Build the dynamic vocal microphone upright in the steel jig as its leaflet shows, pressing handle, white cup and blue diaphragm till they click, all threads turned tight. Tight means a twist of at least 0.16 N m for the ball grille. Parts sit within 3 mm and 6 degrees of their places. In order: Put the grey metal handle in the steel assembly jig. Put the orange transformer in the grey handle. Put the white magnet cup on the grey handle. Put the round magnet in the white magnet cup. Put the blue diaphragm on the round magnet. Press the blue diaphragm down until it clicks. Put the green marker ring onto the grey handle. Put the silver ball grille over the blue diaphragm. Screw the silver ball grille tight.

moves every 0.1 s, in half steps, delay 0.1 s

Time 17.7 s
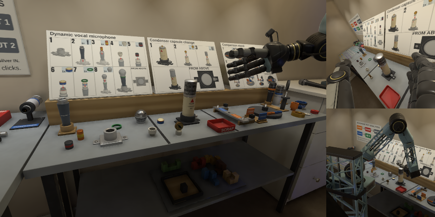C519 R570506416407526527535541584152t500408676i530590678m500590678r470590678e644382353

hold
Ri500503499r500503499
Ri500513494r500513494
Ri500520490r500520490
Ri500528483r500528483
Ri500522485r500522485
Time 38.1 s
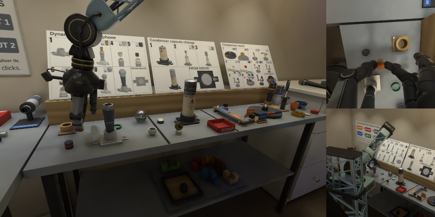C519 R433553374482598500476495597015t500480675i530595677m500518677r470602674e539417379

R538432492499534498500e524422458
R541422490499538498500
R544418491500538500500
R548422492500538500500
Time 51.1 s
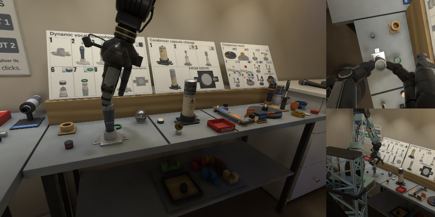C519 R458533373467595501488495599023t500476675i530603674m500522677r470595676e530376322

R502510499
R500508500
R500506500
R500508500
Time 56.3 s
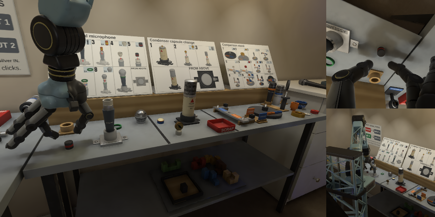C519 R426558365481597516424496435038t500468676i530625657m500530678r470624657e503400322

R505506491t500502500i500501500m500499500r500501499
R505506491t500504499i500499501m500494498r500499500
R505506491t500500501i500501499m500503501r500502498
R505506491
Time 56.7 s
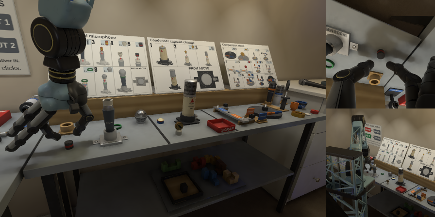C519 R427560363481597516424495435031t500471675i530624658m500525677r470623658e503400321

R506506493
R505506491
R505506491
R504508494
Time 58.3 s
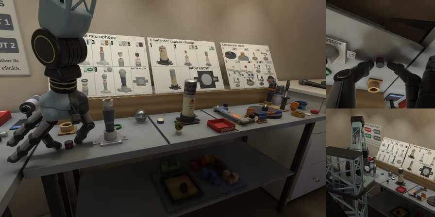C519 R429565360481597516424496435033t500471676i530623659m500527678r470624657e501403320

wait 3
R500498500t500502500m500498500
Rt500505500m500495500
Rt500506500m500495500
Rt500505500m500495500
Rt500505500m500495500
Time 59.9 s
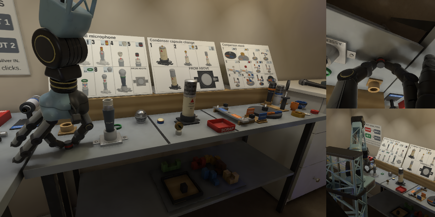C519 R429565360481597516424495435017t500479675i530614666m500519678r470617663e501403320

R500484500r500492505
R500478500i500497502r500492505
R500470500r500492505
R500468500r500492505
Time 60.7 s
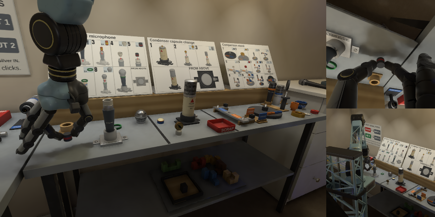C519 R429558360481597516424495435017t500479675i530605672m500519678r470597675e504398319

R501480504500496500500
R506458509500494500500
R513434516498490501500
R520422522498486501500
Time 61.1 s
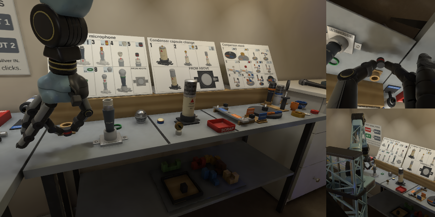C519 R430552361480597515426495433017t500479675i530605672m500519678r470595676e507395320

R526412528500484500500
R535410529500482500500
R551420531499482498500
R568436535499482498500
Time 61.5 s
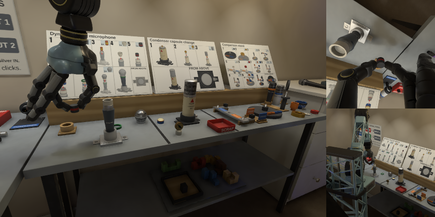C519 R436534367478597513435495424017t500479675i530605672m500519678r470595676e521384325

R576456534498484501500
R576474528498486501500
R563490522499490498500
R545498515499492498500
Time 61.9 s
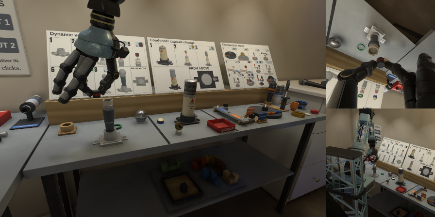C519 R451526374477597510443495418017t500479675i530606672m500519678r470595676e537375331

R524500508
hold
R500500500
hold
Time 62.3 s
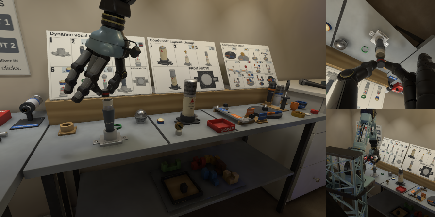C519 R456526375477597510446495416017t500479675i530605672m500519678r470595676e542374334

hold
R504502499
R507504495
R509506496
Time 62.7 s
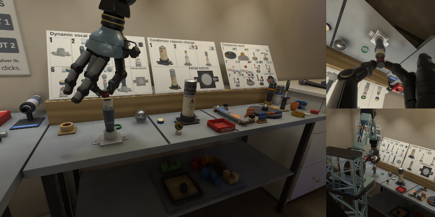C519 R456527375477597509445495416017t500479675i530606672m500519678r470595676e542374334

R509504496
R506506498
R503508497
R501510497
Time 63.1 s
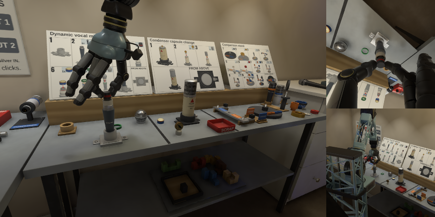C519 R457528374477597510445495416017t500479675i530606672m500519678r470595676e542374334

R502510499
R502510499
R500510500
hold
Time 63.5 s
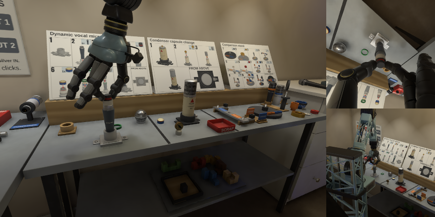C519 R458530374477597509445495416017t500479675i530606672m500519678r470595676e541375334

hold
R500500500
hold
Rt500510497i500502499m500484494
Rt500503499i500501500m500494498
Rt500499500m500501500
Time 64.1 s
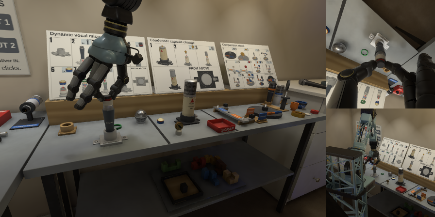C519 R457530374477597510445495416017t500479676i530606672m500519678r470595676e540375334

hold
Rt500499500
Rm500501500
Rt500497500i500502499m500503500r500502499
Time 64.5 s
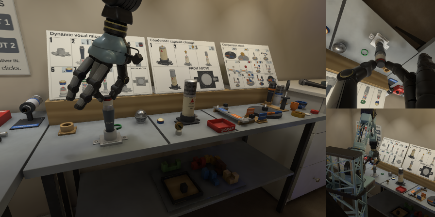C519 R457530374477597510445495416021t500477676i530605672m500521678r470595676e540375334

Rt500494500i500507495m500506500r500511495
Rt500493500i500512491r500516491
Rt500496500i500513491m500503500r500520488
Rt500499500i500511492r500518488
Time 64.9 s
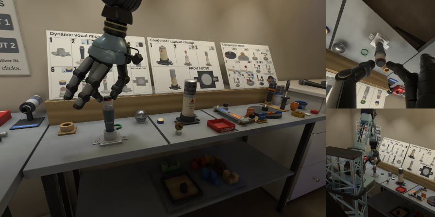C519 R457530374477597509445495416030t500472676i530611668m500526678r470604671e540375334

Ri500508493r500513490
R500496500t500499500i500505495m500502500r500508494
R503482503t500495500i500504496m500505500e508492493
R511466511499498498500e520484490
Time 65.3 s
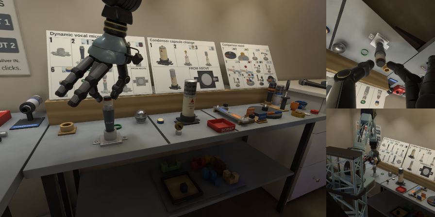C519 R457530374477597509445495416032t500471676i530622659m500527678r470622659e541375334

R530460531499496496500
R548462552497496493500
R561470568498494490500
R566480573498494490500
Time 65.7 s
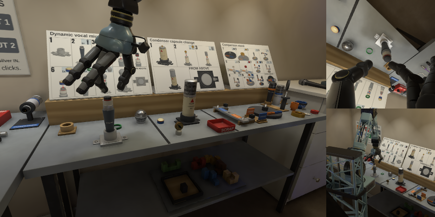C519 R463523380480598508447496415041t500466676i530624657m500531678r470624657e547372335

R566496575496494491500r500500499
R569512576496494491500
R563534572498494490500r500501499
R556552564498494490500
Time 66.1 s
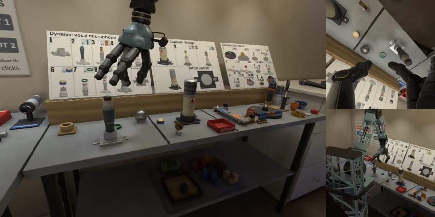C519 R477521395486599506451498413042t500466676i530624657m500531678r470623658e554373342

R546570557498494490500
R540580551499494492500
R533586545498494490500
R525588542498494490500e466558550
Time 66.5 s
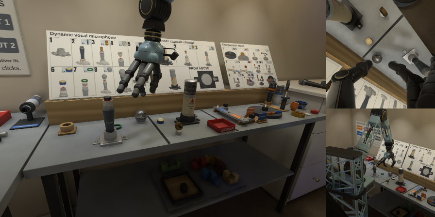C519 R488535408492600503455499411042t500466676i530624657m500531678r470625656e553381355

R520586535499494492500
R516578528500494494500
R513560521500496494500
R508544516
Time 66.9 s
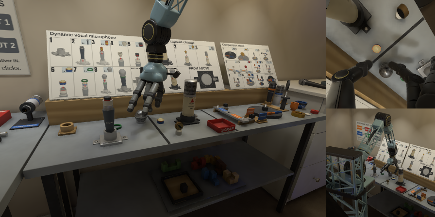C519 R492553415498600501460500409042t500466676i530624657m500531678r470625657e547394365

R503522507
R501506502500500500500
hold
hold
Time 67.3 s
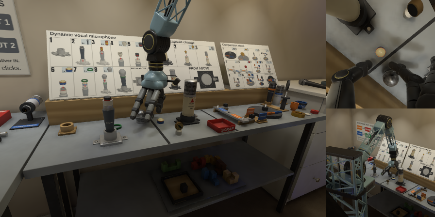C519 R493559417500600501460501408042t500466676i530624657m500531678r470625657e545398368

R502500499t500501500
R506502498
R507504497
R509504496
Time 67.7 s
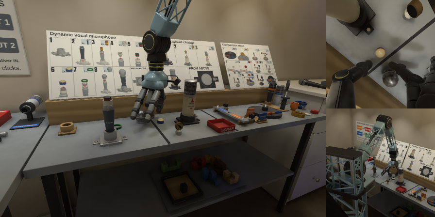C519 R494559417500600501460501408041t500467676i530624657m500531678r470625657e545398368

R509504496
R511504496
R509506496
R509506496
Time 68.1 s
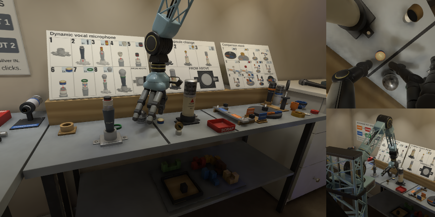C519 R496560416500600501460501408041t500467676i530624657m500531678r470625657e546398369

R509506496
R511504496
R510506498
R508508499
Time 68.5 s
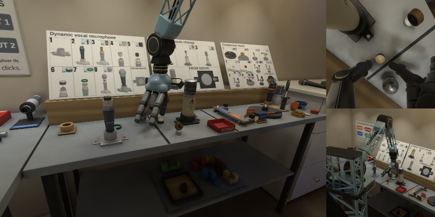C519 R498561415500600501460501408041t500467676i530624657m500531678r470625657e546398369

R507510497
R506510498
R504510499
R500512500
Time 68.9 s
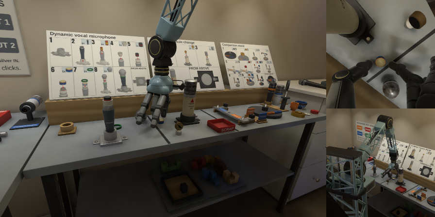C519 R499563415500600501460501408041t500467676i530624657m500531678r470625657e547398370

R500512500
R500510500
R500508500
R500506500
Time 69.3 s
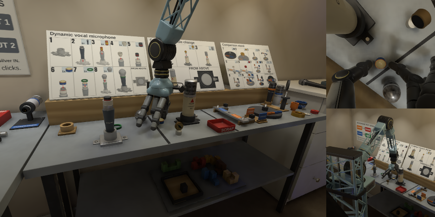C519 R499566415500600501460501408041t500467676i530624657m500531678r470625657e546400371

R500500500
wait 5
R500502500m500499500
Rt500502500m500498500
R500504500t500505500m500495500
Rt500505500
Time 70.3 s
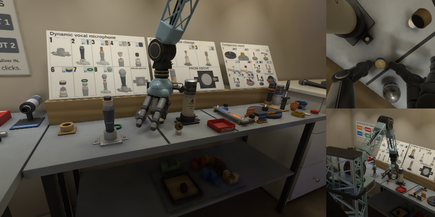C519 R499566415500600501460501408040t500467676i530624657m500531678r470625657e546400371

Rt500505500m500495500
Rt500505500m500495500
Rt500505500m500495500
Rt500505500m500495500
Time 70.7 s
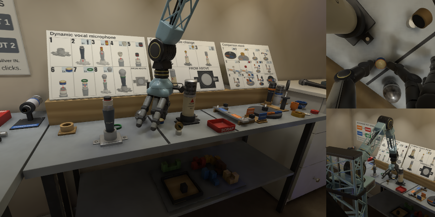C519 R499566415500600501460501408030t500472676i530624657m500525678r470625657e546400371

Rt500506500m500495500
Rt500503499i500500501m500496499r500499501
R501504497t500508497i500496504m500488496r500494505
Rt500512495i500493506m500481492r500493506
Rt500513495i500493506m500480492r500493506
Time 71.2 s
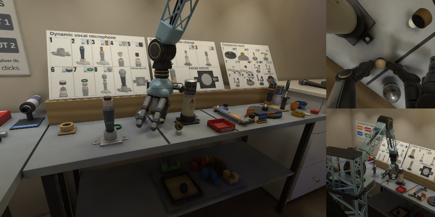C519 R499566415500600501460501408025t500474676i530623659m500523678r470622659e546400370

Rt500514495i500492506m500480492r500492506
R500500500500500500500i500492506m500480493r500492506
R500496500i500492506r500492506
R500486500t500511497i500492505m500483495r500492505
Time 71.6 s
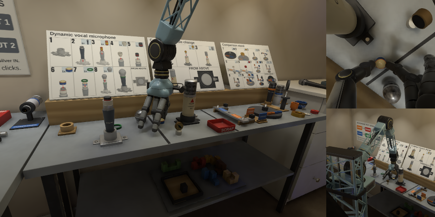C519 R499566415500600501460501408024t500475675i530613666m500522677r470613667e545400370

R500478500t500507498i500492505m500489497r500492505
R499470498t500505499i500492505m500491498r500492504
R499470498i500492505m500491497r500492504
R500478500i500494503r500493503
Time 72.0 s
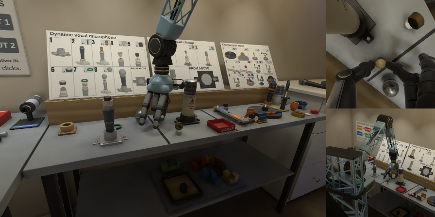C519 R499561415500600501460501408025t500474676i530604672m500523678r470603672e547398369

Rt500506498i500497501r500493503
hold
Ri500497501
R500496500
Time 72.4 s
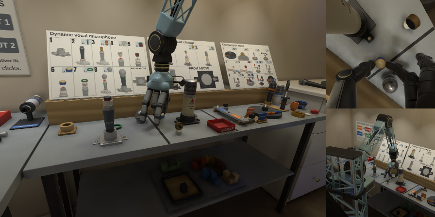C519 R499559415500600501460501408025t500474676i530599674m500523678r470596676e548396368

R491480495500504500500i500496502
R482460488500510500500
R472434479500518500500
R464418474500524500500
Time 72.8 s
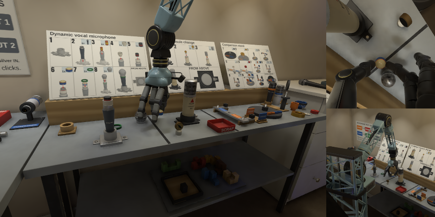C519 R497554413500600501456501410025t500474676i530595676m500523678r470595676e548393366

R458408469500528500500t500507498m500490497
R454408465500528500500t500508498m500488496
R450412460499528498500t500510497m500486495
R445418453497528499500t500511496m500484494
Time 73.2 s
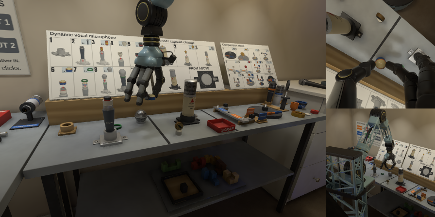C519 R488535406500600502439501421025t500474676i530595676m500523678r470595676e548383353

R437434443497528499500t500512496m500482493
R431452435500528500500t500513495m500480492
R422474428500528500500
R421490426500528500500e452502455
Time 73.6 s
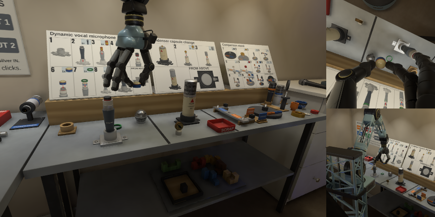C519 R474522394500600501424501435024t500475676i530595676m500522678r470595676e544377341

R425506431499526498500t500513496e448510460
R431514435500524500500e451514468
R446514450500518500500e461514479
R463510465498512501500e474510484
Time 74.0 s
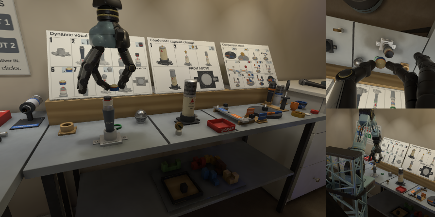C519 R459523380501600501413502451024t500475676i530595676m500522678r470595676e534378333

R483506483498506501500e486506493
Rt500511497m500483494e497502497
R500500500501500502500t500507498i500499500m500489497r500499501
Rt500505498m500491497
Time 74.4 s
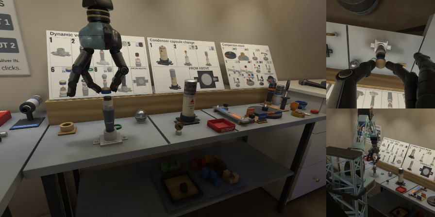C519 R456524377501600500411501454024t500475676i530595676m500522678r470595676e530380331

hold
hold
R503502497i500501500
R504502494
R505504491
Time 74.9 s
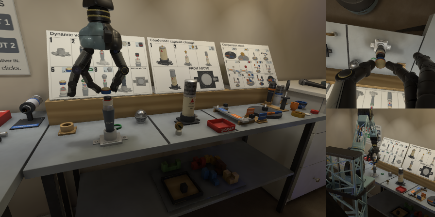C519 R456524376501600501411501454025t500474676i530594677m500522678r470594677e530380330

R505504491
R506506493
R504508494
R503510497
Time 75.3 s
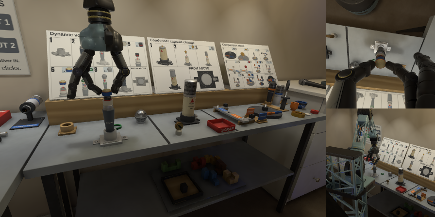C519 R457525375501600501411501454025t500474676i530595677m500522678r470594677e531379330

R502510499
R500510500
R500510500
R500510500
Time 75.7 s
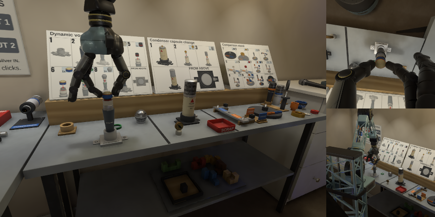C519 R457528374501600501411501454025t500474676i530595677m500522678r470594677e530380330

R500508500
R500508500
R500508500
R500500500t500508498m500489497
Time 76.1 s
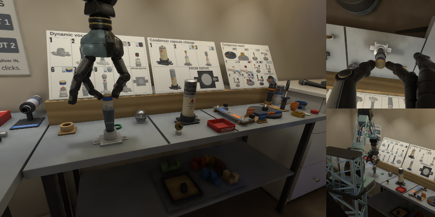C519 R457529374501600501411501454025t500474675i530595677m500522677r470594677e529381331

Rt500509498m500487496
hold
hold
hold
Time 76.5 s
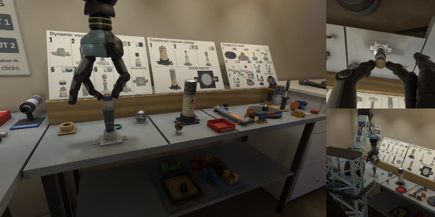C519 R457529374501600501411501454024t500475676i530595677m500522678r470594677e529381331

hold
R502502499t500509497m500486495
R502504499t500515495i500502499m500478491r500503498
R500506500t500522491i500503498m500467484
R500510500t500526489i500501499m500462481r500502499
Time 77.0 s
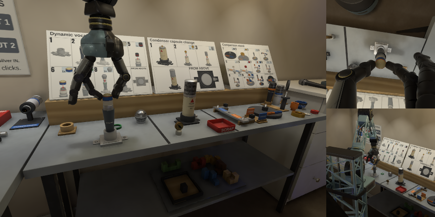C519 R457529374501600501411501454023t500475675i530595676m500522677r470595676e529381331

R500512500r500499500
R502516499i500499501
R502518499i500499501
R502518499t500524490
